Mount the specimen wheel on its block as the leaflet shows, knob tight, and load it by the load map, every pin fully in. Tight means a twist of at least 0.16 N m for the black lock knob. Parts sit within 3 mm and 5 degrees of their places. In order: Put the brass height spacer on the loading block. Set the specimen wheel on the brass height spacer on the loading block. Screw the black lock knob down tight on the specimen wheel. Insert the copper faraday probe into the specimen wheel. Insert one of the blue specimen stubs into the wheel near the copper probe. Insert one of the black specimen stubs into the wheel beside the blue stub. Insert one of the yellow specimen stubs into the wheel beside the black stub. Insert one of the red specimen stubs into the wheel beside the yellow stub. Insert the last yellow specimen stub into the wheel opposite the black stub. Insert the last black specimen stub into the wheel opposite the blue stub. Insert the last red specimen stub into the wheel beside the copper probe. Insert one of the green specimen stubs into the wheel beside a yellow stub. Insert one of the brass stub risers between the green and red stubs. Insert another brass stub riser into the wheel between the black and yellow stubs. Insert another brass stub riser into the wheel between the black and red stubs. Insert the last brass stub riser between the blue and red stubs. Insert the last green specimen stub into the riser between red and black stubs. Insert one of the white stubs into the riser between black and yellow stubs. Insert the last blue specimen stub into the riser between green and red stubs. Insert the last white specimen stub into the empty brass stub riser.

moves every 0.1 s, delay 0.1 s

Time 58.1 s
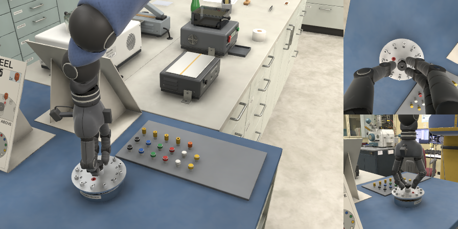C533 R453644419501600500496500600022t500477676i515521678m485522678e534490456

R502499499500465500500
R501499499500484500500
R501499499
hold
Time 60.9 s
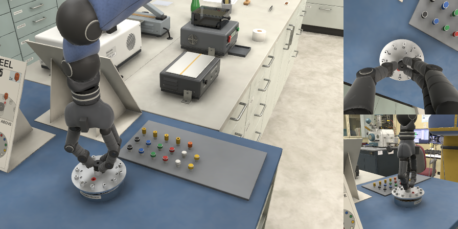C533 R452645420500600500599500485011t500482676i515514677m485518678e536514474

R502498499500553500500
R502499499500553500500
R502499498500552500500e502520501
R502498498500553500500
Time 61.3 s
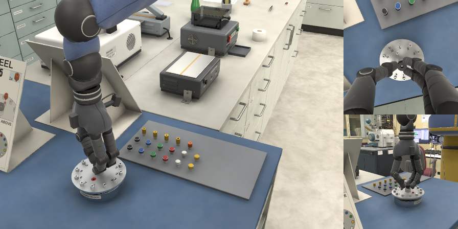C533 R453645420500600499560500420011t500482676i515514677m485518678e538523478

R502498498501552500500
R502499498500553500500
R502499497500552500500e501518497
R502498497500551500500
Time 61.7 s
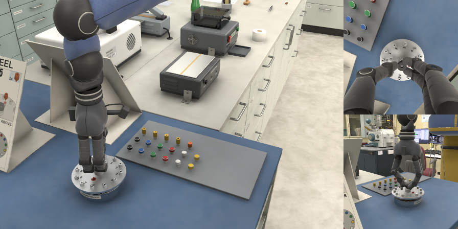C533 R453645420500600500488500401011t500482676i515514677m485517678e540531480

R501499497500550500500
R501498497500550500500
R501498497500550500500e500513495
R501499497500550500500
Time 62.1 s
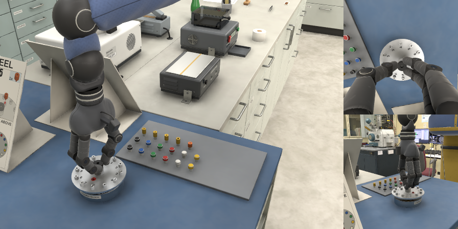C533 R454645420500600500424500435011t500482676i515514677m485517678e541537480

R500498497501550500500
R500498497500549500500
R500499497500543500500e499506494
R501499498500524500500
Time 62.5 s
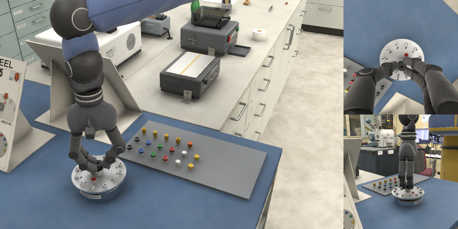C533 R454645419500600500400500502011t500482676i515514677m485517678e541542479

R501498499500508500500
hold
hold
Rt500511496i500493498m500491497
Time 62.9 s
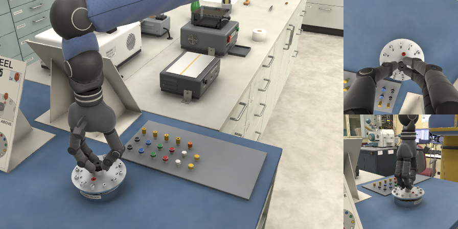C533 R454645419500600500403500524011t500482676i515514677m485518678e541542479

Rt500503499i500498499m500498499
Rt500499500i500501500m500501500
Rt500498500i500502500m500502500
Rt500498500i500502500m500502500
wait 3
R501499498501494500500i500501499
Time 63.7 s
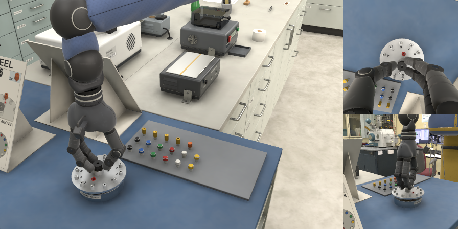C533 R454645419500600500403500523017t500479676i515517678m485521678e541542479

R501499499501476500500e496490495
R501499500500459500500
R501498500500451500500e497484499
R501499500500450500500i500501501
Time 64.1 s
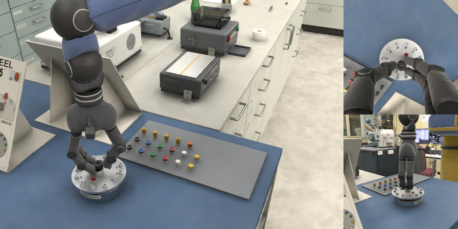C533 R454645419500600500401500483018t500479676i515518677m485521678e541539479

R500498500500450500500
R501498500500450500500
R500498500500449500500i500501500e496484496
R500498501500448500500t500499500i500502500
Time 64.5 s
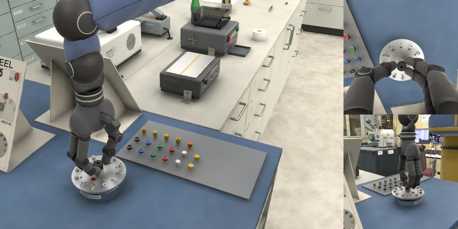C533 R454645420499600500439500421019t500479676i515519678m485521678e540533480

R500498500500448500500
R499498499500448500500
R499499499500448499500e496483489
R499498499500447500500t500499500
